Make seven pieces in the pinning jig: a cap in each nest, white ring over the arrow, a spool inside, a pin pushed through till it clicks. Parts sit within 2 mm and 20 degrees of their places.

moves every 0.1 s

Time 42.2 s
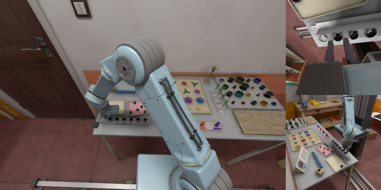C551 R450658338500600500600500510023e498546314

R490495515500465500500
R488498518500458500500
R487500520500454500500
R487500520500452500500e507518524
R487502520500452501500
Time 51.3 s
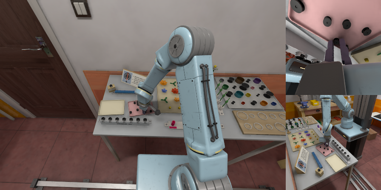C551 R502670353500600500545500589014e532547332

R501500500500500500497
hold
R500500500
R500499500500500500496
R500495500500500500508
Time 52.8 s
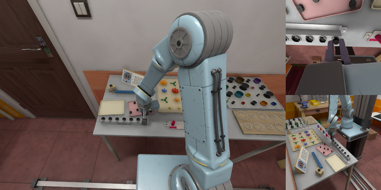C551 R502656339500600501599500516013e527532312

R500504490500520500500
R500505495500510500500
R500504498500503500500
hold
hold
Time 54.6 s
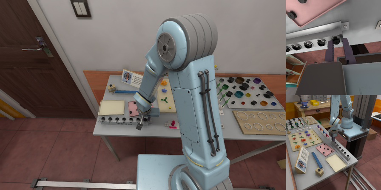C551 R502661337499600502600501497019e522534313

hold
hold
R499499500
R498497500
R495494503500502500500
R491493507499505500500
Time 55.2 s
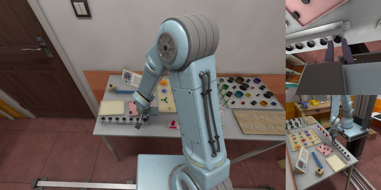C551 R500659338499600502600501495018e522534312

R481494515499511500500
R472497524499517500500
R465506531499522500500
R462514533499524500500
R468518526500519499500
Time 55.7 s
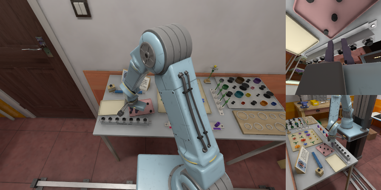C551 R483662352500600500592500460018e512541317

R478518517500513500500
R489515509500507500500
R497511504
R500506500
hold
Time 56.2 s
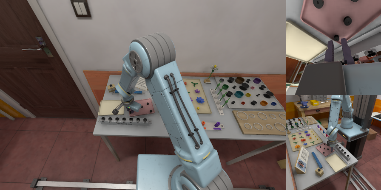C551 R479668355500600500588500452018e505548321

hold
hold
R500501500500498501500
R500503500500496501500
R500505500500496500500
R500505499
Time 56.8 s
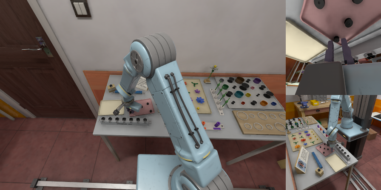C551 R479669355500600500590501456018e506548322

R500504500500499500500
R500503500500499500494
hold
hold
R500500500
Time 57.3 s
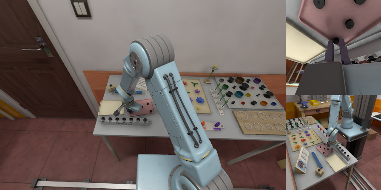C551 R479670355500600500590500457014e505549323

R500499500500500500497e503500502
R500496500
R500491500500500500496
R502485496500498500509
R506481492500495500500
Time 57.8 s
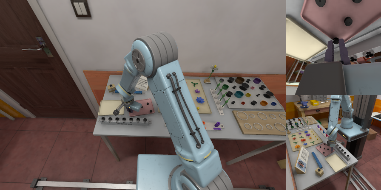C551 R479667355500600500591500458013e508547321

R512478484500489500500
R517478475500484500500
R520481469500481500500
R522487469500480500500
R517495475500484499500
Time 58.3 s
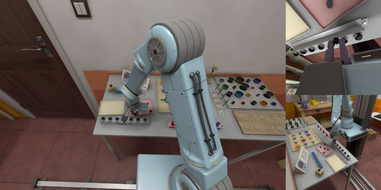C551 R488656342499600501599501486013e517535312

R511502483500489499500
R505504491499494500500
R502504497
R501502500500500500500
hold
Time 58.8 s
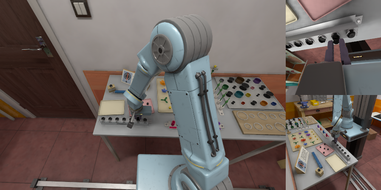C551 R492658337500600500600500497013e518534311

hold
hold
R499501500501500502500
R499502500502500503500
R500503500
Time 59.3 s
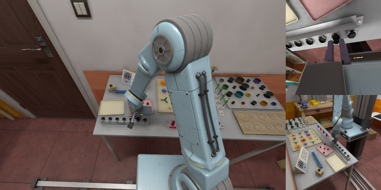C551 R491658337498600502600503497013e519534311

R500504500501500502500
R500506500
R500506500
R500505500
R500504500500500500510
